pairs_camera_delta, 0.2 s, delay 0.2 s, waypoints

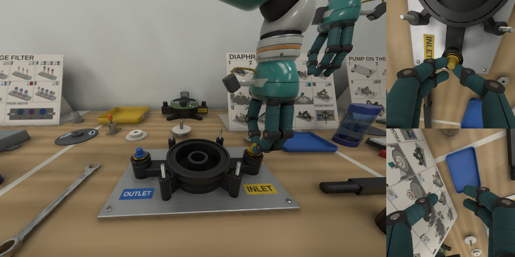R 341 -162 353, 0 90 43, -26 42 -87, 38, tips 0 -28 146, 12 27 147, -12 27 147. L 133 30 259, 2 93 37, -10 -36 93, 5, tips 0 12 146, 12 -11 147, -12 -10 146. Base. Head 0 25. Camera 211, 0 -91 -42

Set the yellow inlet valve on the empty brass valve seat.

R: position x=-1 y=+0 z=+0 rotation rx=+0.1 ry=+0.5 rz=+0.2 grip=+1 thumb thumb_x=+0 thumb_y=-1 thumb_z=+0 index index_x=+0 index_y=+0 index_z=+0 middle middle_x=+0 middle_y=+0 middle_z=+0 | L: position x=+0 y=+0 z=+0 rotation rx=+0.5 ry=+0.4 rz=+0.1 grip=+1 thumb thumb_x=+0 thumb_y=+1 thumb_z=+0 index index_x=+0 index_y=-1 index_z=+0 middle middle_x=+0 middle_y=+0 middle_z=+0 | base forward=+0 left=+0 turn_left=+0.0 | head pan=+0.1 tilt=+0.0
